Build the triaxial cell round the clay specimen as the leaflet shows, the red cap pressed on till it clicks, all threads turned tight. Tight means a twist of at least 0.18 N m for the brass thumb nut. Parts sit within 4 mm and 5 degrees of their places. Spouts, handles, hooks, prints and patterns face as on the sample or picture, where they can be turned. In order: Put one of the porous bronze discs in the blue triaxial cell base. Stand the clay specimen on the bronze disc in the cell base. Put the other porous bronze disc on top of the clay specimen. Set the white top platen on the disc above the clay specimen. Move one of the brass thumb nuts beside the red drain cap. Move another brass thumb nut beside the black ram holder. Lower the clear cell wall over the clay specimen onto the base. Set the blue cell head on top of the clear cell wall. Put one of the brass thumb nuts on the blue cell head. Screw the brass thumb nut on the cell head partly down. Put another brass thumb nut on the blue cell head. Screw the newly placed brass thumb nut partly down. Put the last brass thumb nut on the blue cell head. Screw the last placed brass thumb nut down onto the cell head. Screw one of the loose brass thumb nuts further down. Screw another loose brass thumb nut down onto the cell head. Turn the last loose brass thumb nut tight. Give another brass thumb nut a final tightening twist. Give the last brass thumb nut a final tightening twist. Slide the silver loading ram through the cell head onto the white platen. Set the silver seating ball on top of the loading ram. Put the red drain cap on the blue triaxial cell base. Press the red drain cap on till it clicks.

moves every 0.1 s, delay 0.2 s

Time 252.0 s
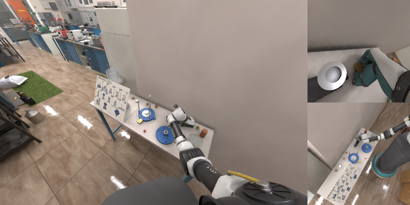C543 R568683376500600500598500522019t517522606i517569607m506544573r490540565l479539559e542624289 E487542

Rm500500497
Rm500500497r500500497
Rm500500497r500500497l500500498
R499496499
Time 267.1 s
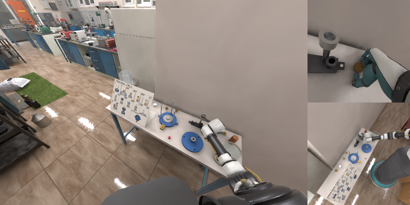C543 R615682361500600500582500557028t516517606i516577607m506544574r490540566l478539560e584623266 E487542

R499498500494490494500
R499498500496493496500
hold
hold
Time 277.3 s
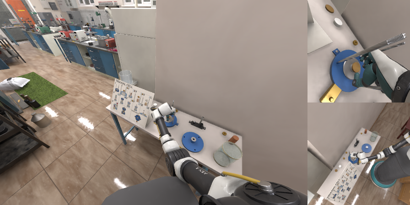C543 R532668389518598495530499595027t516518606i516576607m506543574r490540564l478539558e526623288 E487542

R500438499
R506441496501503500500
R515444492502507501500
R528454486503512501500
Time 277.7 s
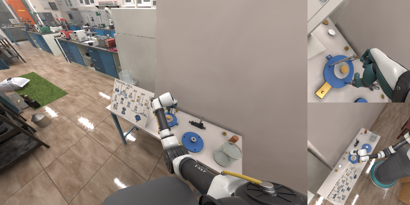C543 R532646389517598496530499595027t516518606i516576607m506543574r490540566l479539559e525621291 E487542

R537468481505515502500
R538486480505516502500
R532504483504513502500
R519511489502508501500
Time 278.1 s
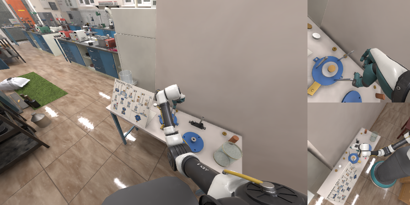C543 R543631384515599498545495589027t516518606i516576607m506543574r490540566l479539559e528620292 E487542

R508509495501504500500
hold
hold
hold
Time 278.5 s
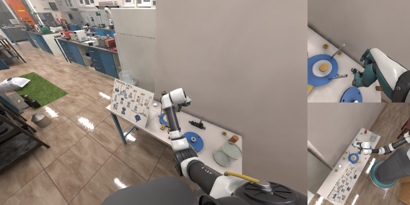C543 R550634380513599500554493584027t516518606i516576607m506543574r490540566l479539559e534624289 E487542

hold
Rt501498504i499503506
Rt502491512i498512514
Rt502481517i499522516
Rt496474512i500524509
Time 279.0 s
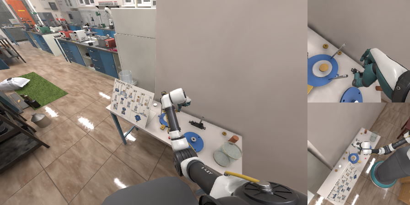C543 R550634380513599500554493584028t516518607i516577609m506543574r490540566l479539559e534624289 E487542

Rt498479505
Rt499489500
Rt500496499
hold
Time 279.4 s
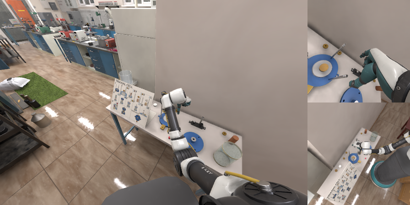C543 R550634380513599500554493584067t515492624i515604624m506543574r490540566l479539559e534624289 E487542

hold
Rt500499500
hold
hold
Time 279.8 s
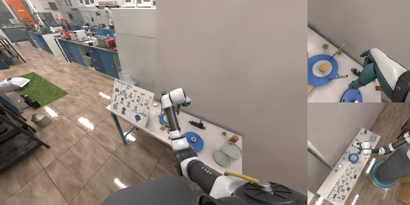C543 R550634380513599500554493584071t515488623i515605624m506543574r490540566l479539559e534624289 E487542

hold
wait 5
R512501492502505501500t500512502i500488502
R526504486504511502500t500517502i500483502
R539507480505516502500t500515501i500485501
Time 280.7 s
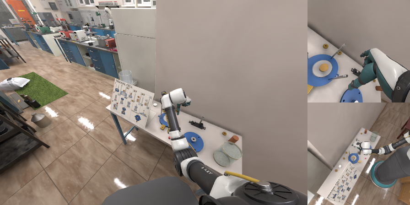C543 R550634380513599500554493584071t515488623i515605624m506543574r490540566l479539559e534624289 E487542

R544507478506519502500t499510500i500489500
R545508477507520502500t499509500i500491500
R544508477507520503500t500505500i500496500
R543508477506520503500t500503500i500496500
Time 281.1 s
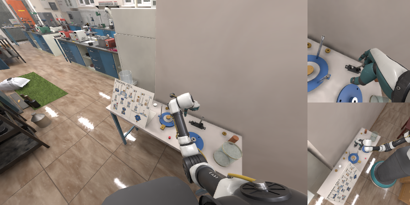C543 R565637374511599504571489570044t515506625i515586626m506543574r490540566l479539559e545628284 E487542

R542507478506520503500t500502500
R542508478506521502500
R542508478507520502500t500502500
R541508478507520503500t501500500i500498500
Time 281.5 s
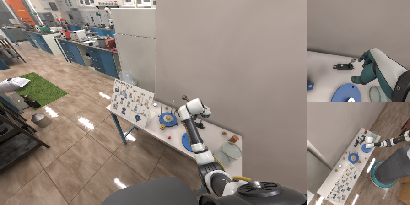C543 R581641366508599511587488548036t515511625i515581626m506543574r490540566l479539559e560629276 E487542

R541507479507520503500t501505499i501493499m500500498r500500499l500500499
R541507479506520503500t500501500i500497500m500501500r500501500l500499500
R541508479506520502500t500501500i500502500
R542508478506521503500m500500501r500500501l500500501
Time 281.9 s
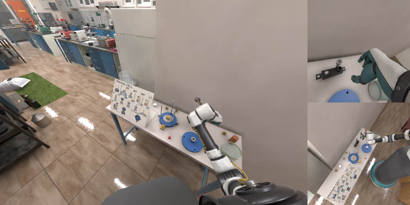C543 R597644358508598517597488522031t515514624i515576625m506543573r490540565l479539559e576626269 E487542

R542508478506521503500
R542507479507520503500
R542508479507520502500
R543508478506520502500
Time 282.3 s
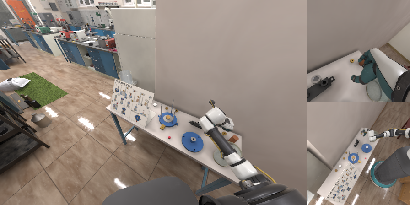C543 R613648350510597523599491495033t515513625i515580625m506543574r490540566l479539560e592618262 E487542

R542508479506520503500
R538508481506518503500
R533508483505515502500
R525510487503511501500
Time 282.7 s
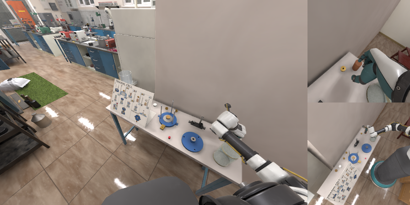C543 R630652343513595528595496469033t515513625i515580625m506543574r490540566l479539560e607605257 E487542

R517511491502508501500
R508508495
R502503498
hold
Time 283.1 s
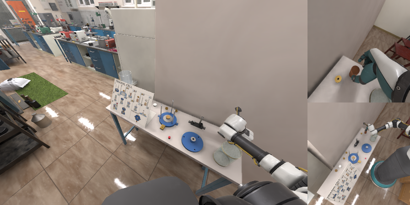C543 R639656338515594531590500455033t515513625i515580625m506543574r490540566l479539560e612596255 E487542

hold
hold
R498507501
R498516502
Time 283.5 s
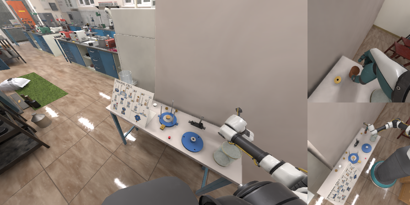C543 R640657338515594531589500455033t515513625i515580625m506543574r490540566l479539560e612597255 E487542

R498520501
R498516501
R498509500
hold
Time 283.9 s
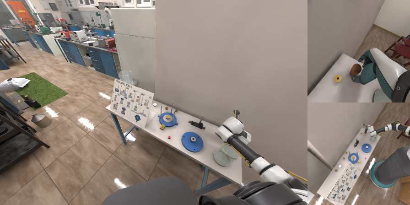C543 R640663339515594530589500455033t515513625i515580625m506543574r490540566l479539560e608604255 E487542

hold
Rt500506500i500495500
hold
Ri500495500
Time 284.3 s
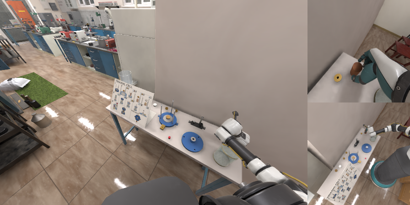C543 R639665339515594530589500455033t515513625i515580625m506543574r490540566l479539560e605607255 E487542

Rt500505500i500495500
Rt500505500i500495500
Ri500495500
Rt500505500i500495500
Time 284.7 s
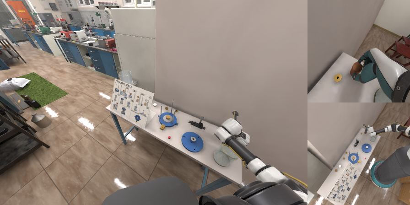C543 R639665339515594531589500455023t515520625i515573625m506543574r490540566l479539560e605607255 E487542

Rt500501500i500497500
Rt500505499i501496499m500500499r500500499l500500499
Rt500508498i501493498m500500497r500500497l501500497
hold
Rt500509498i500492498m500500497r500500497
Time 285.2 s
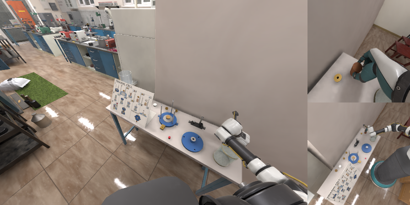C543 R639665339515594531589500455019t515523625i515570626m506543574r490540566l478539559e605607255 E487542

Rm500500497r500500497l500500497
Rm500500497
Ri501492499m500500497r500500497
Rm500500497r500500497l500501498
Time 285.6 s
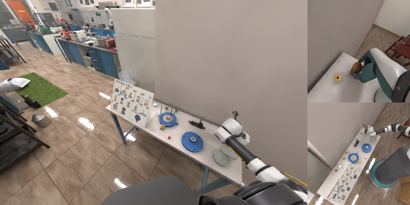C543 R639665339515594530589500455018t515524624i515570625m507543570r490540562l479539556e605607255 E487542

R499496500
R499492500t501508499m500501498r500501498l500501498
R500488500
R499484500
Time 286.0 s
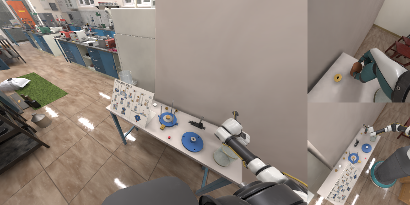C543 R639664339515594530589500455018t515524624i515570626m507543566r490540559l479540553e605607255 E487542

R499486500m500500499r499502499l500501500
R499490499
hold
hold
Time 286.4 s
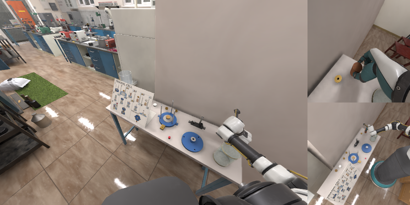C543 R639660339515594531589500455018t515524625i515570626m507544565r490542557l478541552e609602255 E487542

hold
R486492506500495500500
R472485513500489500500
R459479519500483500500
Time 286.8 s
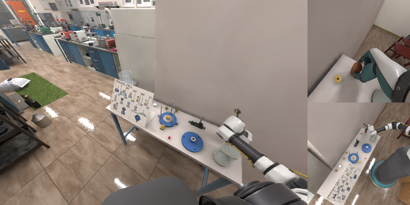C543 R639660338515594530589500455018t515524625i515570626m507544565r490542557l478541552e610601255 E487542

R455477521500481500500
R453476522500479500500
R453477522501479500500
R454477521501479500500
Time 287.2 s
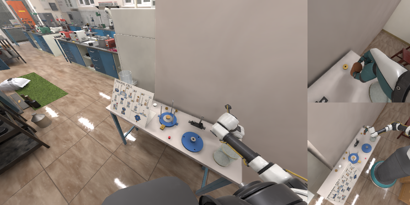C543 R624652345508594533597500476018t515524625i515570626m507544565r490542557l478541552e608604255 E487542

R455478521500479500500
R456478521500479500500
R457479521500479500500
R457478520501479500500
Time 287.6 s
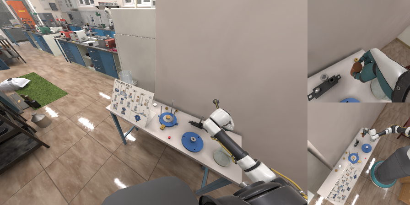C543 R607644354499594534600500503018t515524625i515570626m507544565r490542557l478541552e601611258 E487542

R458478520500479500500
R457478520500479500500
R458479520500479500500
R457479520501478500500
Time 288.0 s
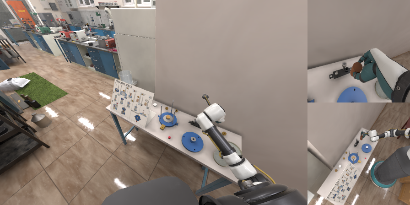C543 R591637361490594532595500531018t515524625i515570626m507544565r490542557l478541552e592618263 E487542

R457479520501478501500
R457478520500479501500
R457478521500479500500
R456478521500479500500
